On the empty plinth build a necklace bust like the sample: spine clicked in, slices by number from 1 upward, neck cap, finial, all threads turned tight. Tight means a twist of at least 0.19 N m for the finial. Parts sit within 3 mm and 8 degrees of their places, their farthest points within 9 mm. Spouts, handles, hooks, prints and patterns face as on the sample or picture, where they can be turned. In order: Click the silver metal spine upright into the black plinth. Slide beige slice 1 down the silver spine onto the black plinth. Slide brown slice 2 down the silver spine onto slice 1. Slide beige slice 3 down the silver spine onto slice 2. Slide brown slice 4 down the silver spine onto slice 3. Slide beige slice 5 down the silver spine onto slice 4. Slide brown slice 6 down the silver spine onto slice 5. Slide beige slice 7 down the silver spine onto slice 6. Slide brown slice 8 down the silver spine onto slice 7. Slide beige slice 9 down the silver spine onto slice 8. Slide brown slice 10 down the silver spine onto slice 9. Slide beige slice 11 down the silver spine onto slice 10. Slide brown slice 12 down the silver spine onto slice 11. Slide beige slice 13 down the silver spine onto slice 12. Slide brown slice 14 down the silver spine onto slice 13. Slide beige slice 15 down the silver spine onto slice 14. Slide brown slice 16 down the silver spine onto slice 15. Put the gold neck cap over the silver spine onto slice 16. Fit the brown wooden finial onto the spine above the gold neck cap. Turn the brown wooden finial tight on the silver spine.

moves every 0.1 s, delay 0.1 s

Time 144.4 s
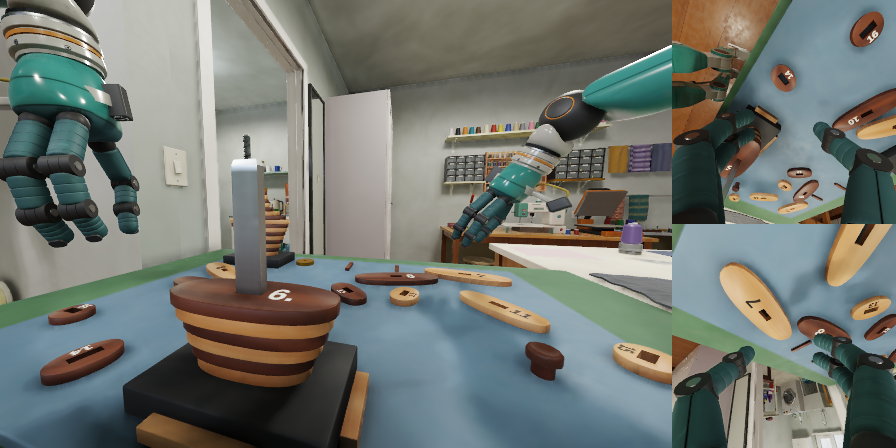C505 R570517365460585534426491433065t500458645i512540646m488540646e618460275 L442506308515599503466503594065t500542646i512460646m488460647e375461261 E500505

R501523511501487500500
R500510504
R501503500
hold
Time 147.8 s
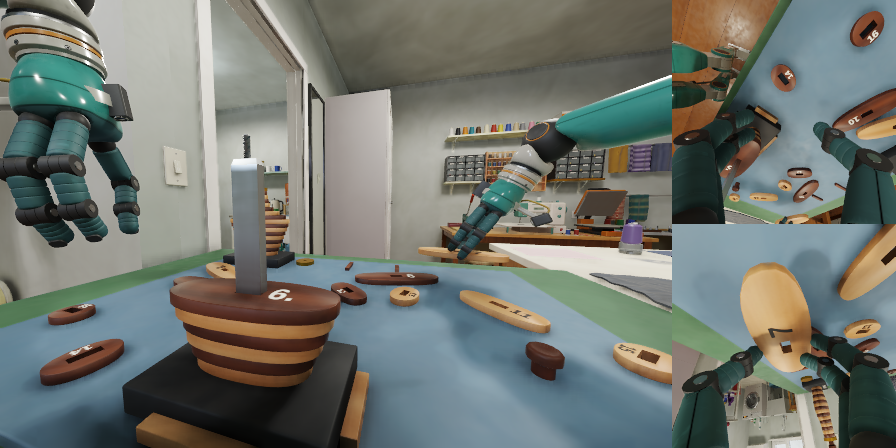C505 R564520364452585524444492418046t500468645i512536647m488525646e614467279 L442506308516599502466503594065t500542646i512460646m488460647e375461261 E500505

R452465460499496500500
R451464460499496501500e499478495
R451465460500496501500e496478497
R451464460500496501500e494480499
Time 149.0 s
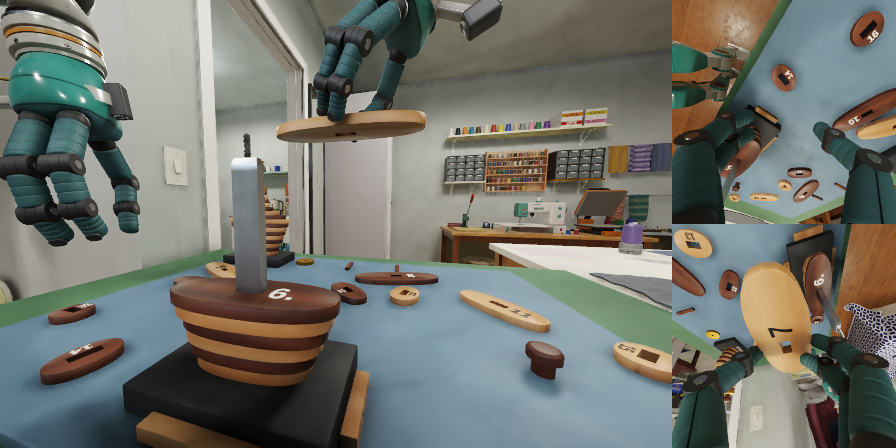C505 R502476312450585516457492410046t500468645i512536647m488525646e601437279 L442506308515599502466503594065t500542646i512460646m488460647e375461261 E500505

R459507466499497501500e470490510
R473516477499498500500e479496508
R487513488
R496507496
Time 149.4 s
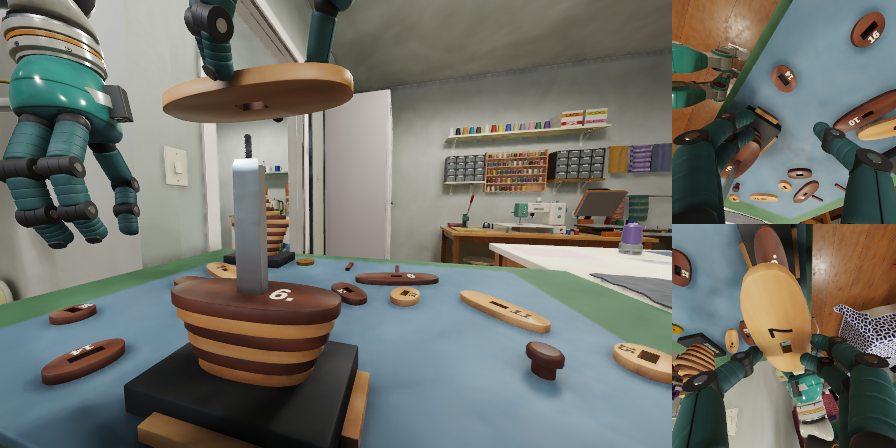C505 R485478298449585514461491408046t500468645i512536647m488525646e589432283 L442507308516599502466503594065t500542646i512460646m488460647e375461261 E500505

hold
hold
R500500500
hold
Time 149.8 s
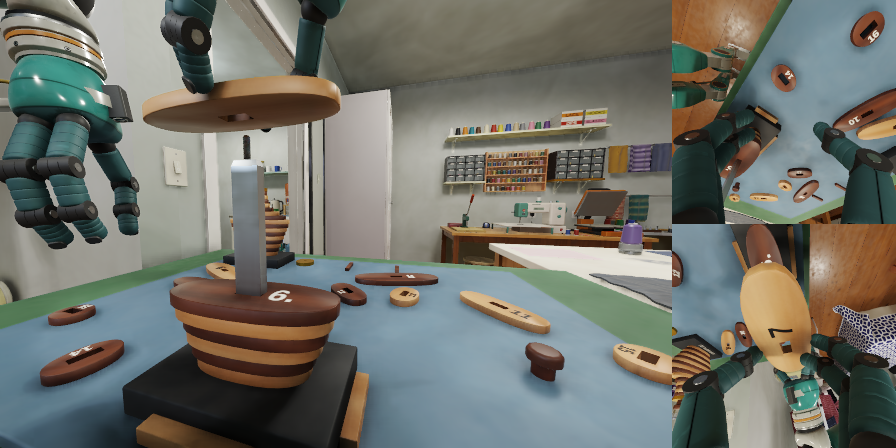C505 R483480297449585513461491408046t500468645i512536647m488525646e588432284 L442507308516599502466503594065t500542646i512460646m488460647e375461261 E500505

hold
R503503503500498500500
R505507506
R504507505
R501506502500499500500
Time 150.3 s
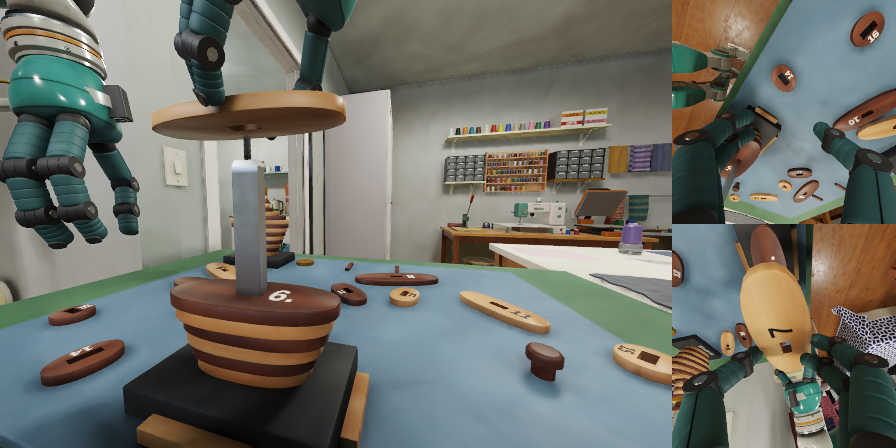C505 R485482298449585512463491408046t500468645i512536647m488525646e589434284 L442507308516599502466503594065t500542646i512460646m488460647e375461261 E500505

R500510500
R500516499
R500519499
R500521500e499505503
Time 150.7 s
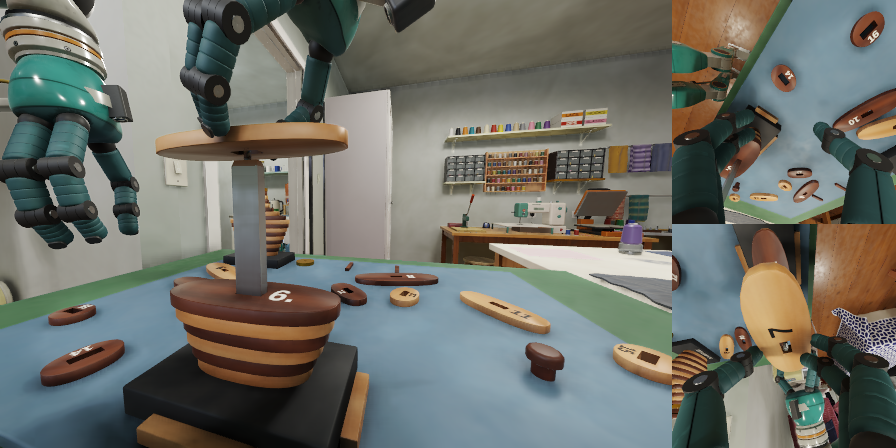C505 R485487298449585512464491407046t500468645i512536647m488525646e589436285 L442507308516599502466503594065t500542646i512460646m488460647e375461261 E500505

R500530500e499509505
R500540499e498514508
R500547499e497518511
R500544499500500501500e497518509 Le500501500
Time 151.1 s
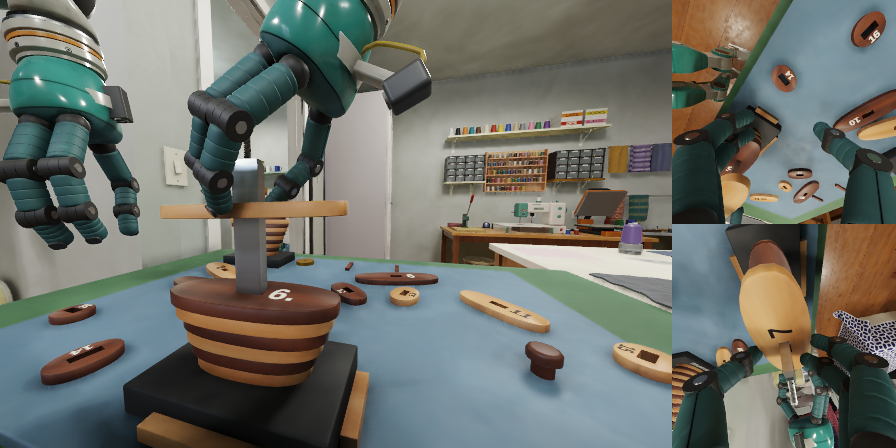C505 R485501298449585512464491407046t500468645i512536647m488525646e589441288 L442506308516599502466503594065t500542646i512460646m488460647e375461261 E500505

R500536499
R499521499t500505500i500493499
R500512499t500502500i500498500
Rt500499500i500501500m500501500
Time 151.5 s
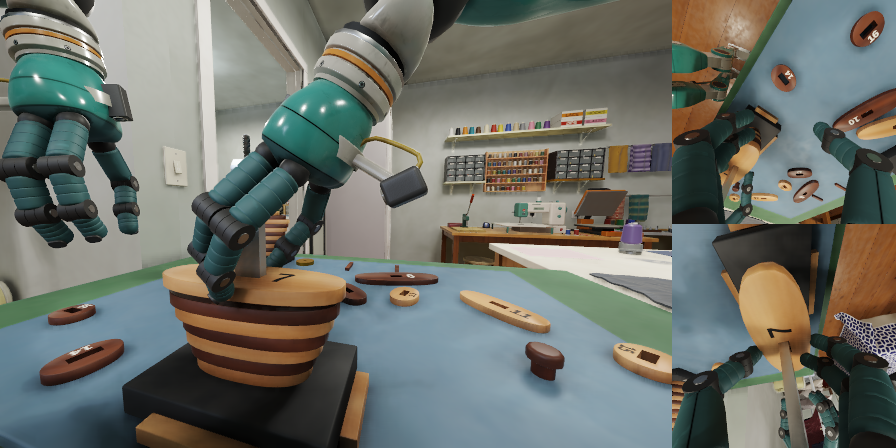C505 R485515299448585512464491407047t500467646i512535647m488525646e587447291 L442506308515599502466503594065t500542646i512460646m488460647e375461261 E500505

R500500499t500499499i500503500m500502500
Rt500497500i500504500m500504500
Rt500497500i500505500m500505500
Rt500493500i500506500m500513501
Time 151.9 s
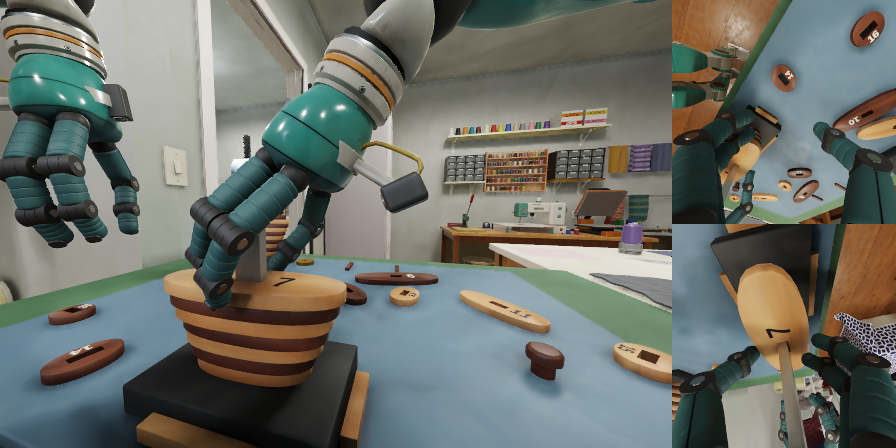C505 R485515298448585512464491407053t500464645i512539647m488528646e587448291 L442506308516599502466503594065t500542646i512460646m488460647e375461261 E500505

Ri500502500
Rt500496500
Ri500499500m500504500
hold
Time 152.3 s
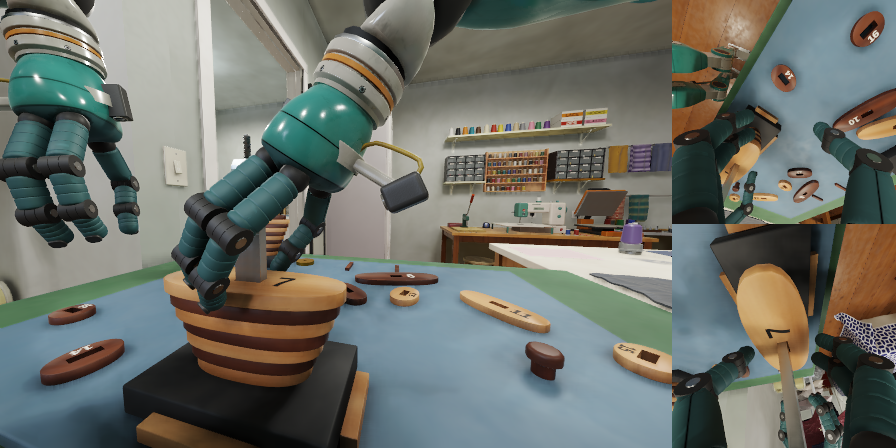C505 R485515298448585512464491407066t500458645i512542647m488540647e587448291 L442506308516599502466503594065t500542646i512460646m488460647e375461261 E500505

hold
R512492497t500501500i500498500
R524484495
R535480499i500499500
R540481507500499500500
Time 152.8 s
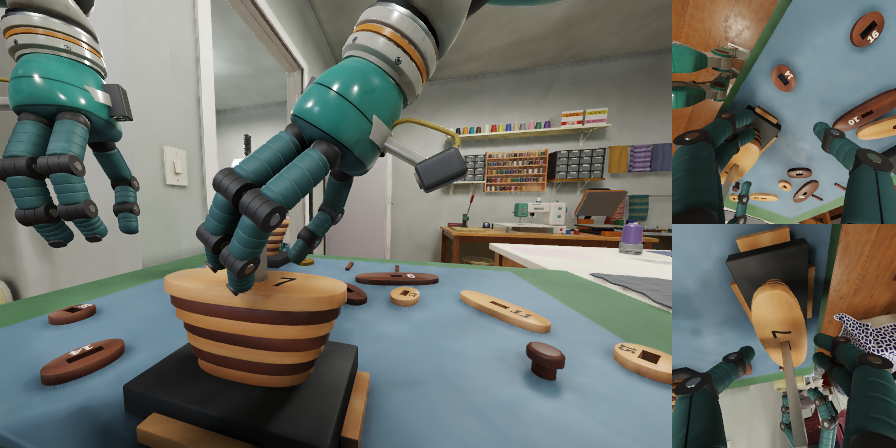C505 R491510297448585512464491407065t500459645i512540647m488540647e593446288 L442506308516599502466503594065t500542646i512460646m488460647e375461261 E500505

R541488527500497500500e536504478
R541496547500495499500
R538503558500494499500
R536508561500494500500
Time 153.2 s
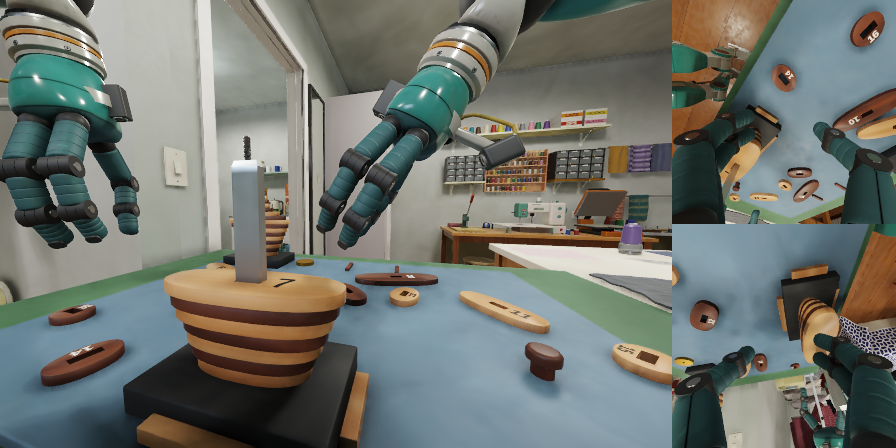C505 R509506311448585509468491406065t500459645i512540647m488540647e608448280 L442507308516599503466503594065t500542646i512460646m488460647e375461261 E500505

R532512562501494500500e500520507
R529516562501493499500e491520513
R526519562501494499500e483521518
R524521562501494499500e477523520
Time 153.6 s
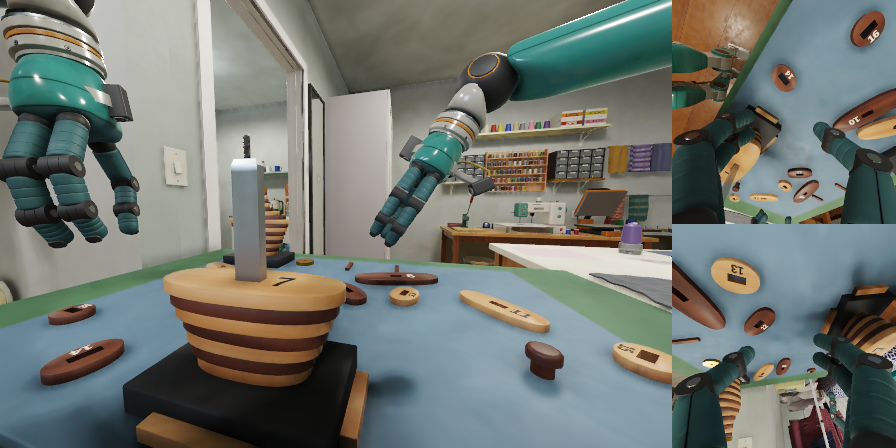C505 R522511337447585503478490403065t500459645i512540647m488540647e608458283 L442506308515599503466503594065t500542646i512460646m488460647e375461261 E500505

R522522556501495499500e472524522
R519522551501496500500e468522521
R515523542501497500500
R511526531501498499500
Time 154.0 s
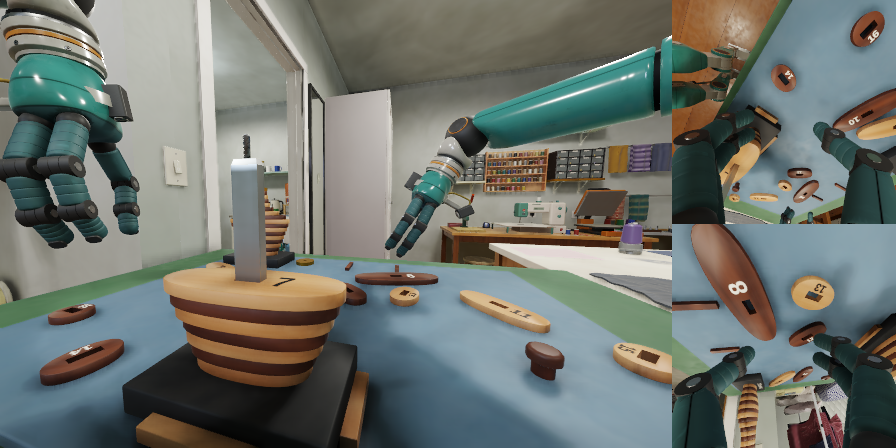C505 R531520360446584499486490402065t500459645i512540647m488540647e596468292 L442506308515599502466503594065t500542646i512460646m488460647e375461261 E500505

R507523519501499499500
R503512508
R501504502501500499500
hold
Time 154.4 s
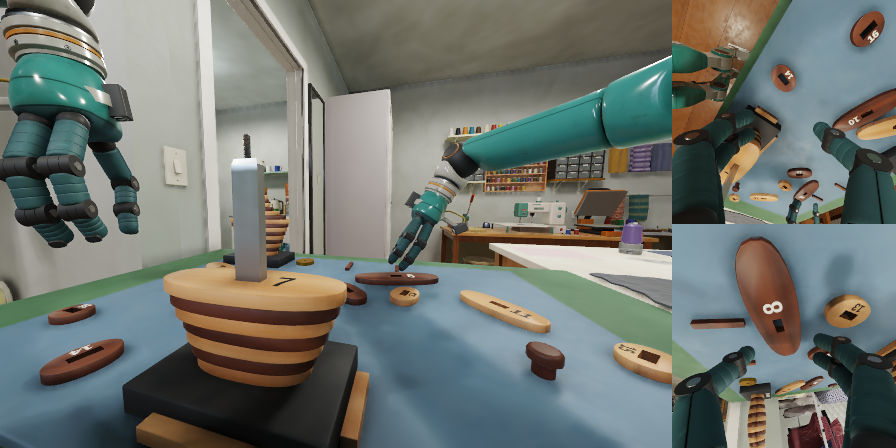C505 R533527366447584499487490401065t500459645i512540647m488540647e587475296 L442506308515599502466503594065t500542646i512460646m488460647e375461261 E500505

hold
R500501500t500501500i500499500m500499500
R501507501502500500500t500503500i500498500m500498500
R502513501503500500500t500506499i500495499m500495499
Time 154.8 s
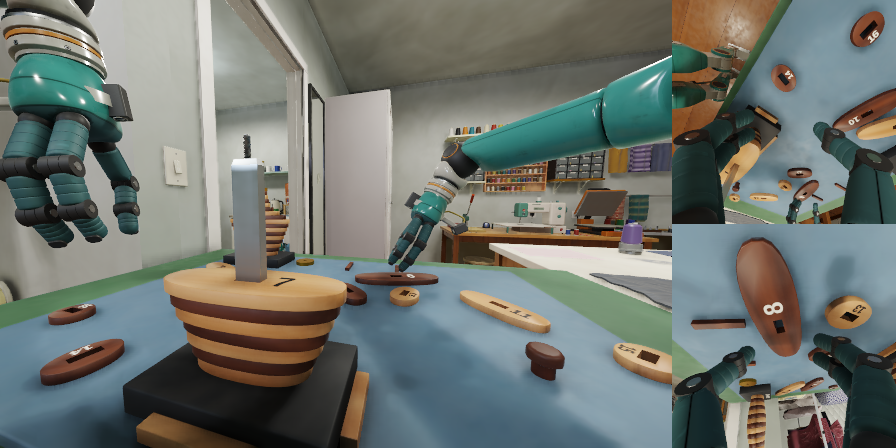C505 R533528366447585499487491401064t500459645i512540647m488540647e587475296 L442506308516599502466503594065t500542646i512460646m488460647e375461261 E500505

R502514500t500502500i500498500m500498500
R501513500501499500500t500499500i500501500m500501500
R500512500i500502500m500502500
R500510500i500501500m500501500
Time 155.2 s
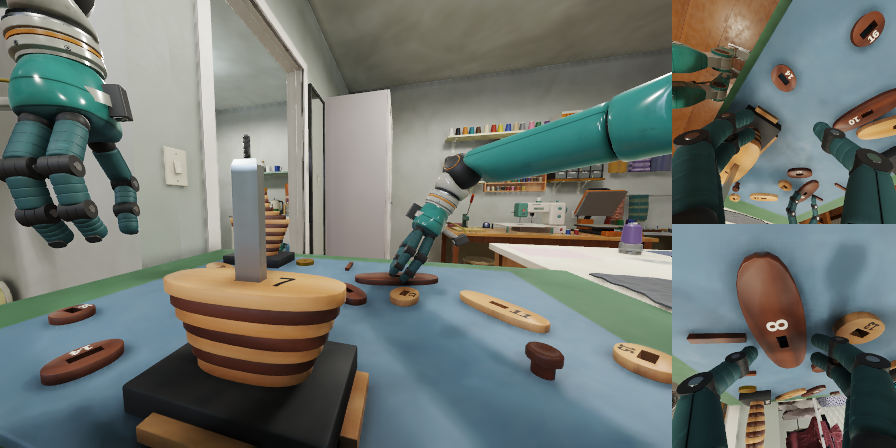C505 R534534367447585501489494401060t500462645i512538647m488538646e589478295 L442506308516599502466503594065t500542646i512460646m488460647e375461261 E500505

R500507500
hold
Rt500497501
hold
Rt500503500i500496500m500496500
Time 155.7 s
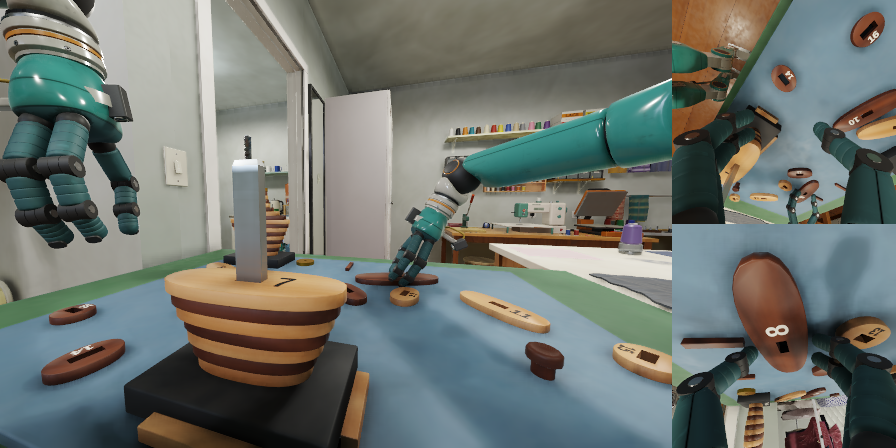C505 R534536367447585501489494401060t500462645i512539646m488539646e588479296 L442506308516599503466503594065t500542646i512460646m488460647e375461261 E500505

R502502501498501499500t500510500i500488500m500488500
Rt500503500i500497500m500498500
Rt500505499i500495499m500498499
R501501500499500500500t500503499i500495499m500500499
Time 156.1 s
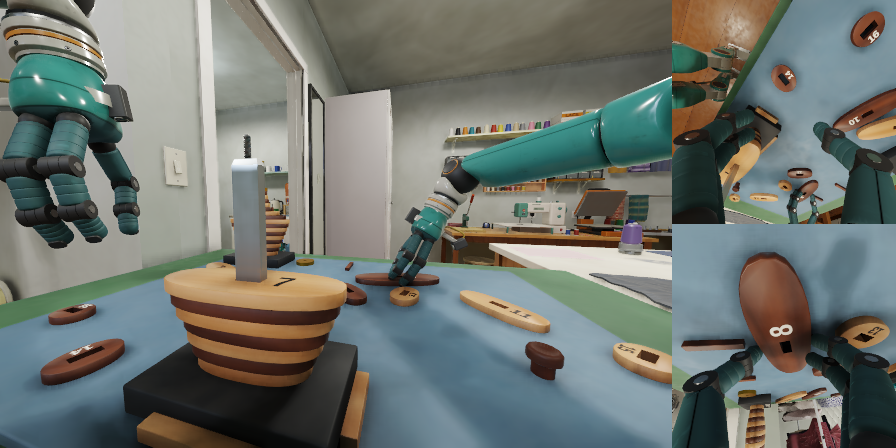C505 R534536367447585500488493401051t500467645i512537647m488533647e587479296 L442506308516599502466503594065t500542646i512460646m488460647e375461261 E500505

R501501500t500507498i500491499m500495499
Rt500506499m500496500
Rt500506499
Rm500498500
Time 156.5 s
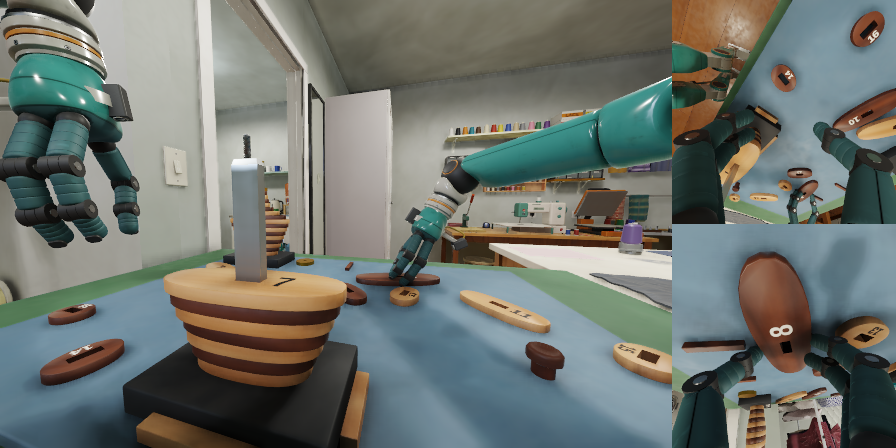C505 R534536367447585499488492401048t500468645i512536646m488529646e587479296 L442506308516599502466503594065t500542646i512460646m488460647e375461261 E500505

Rt500506499i500491499
R500499500
R500495500
R500484500e502488499
R497471497e505480498
R490460488501502500500
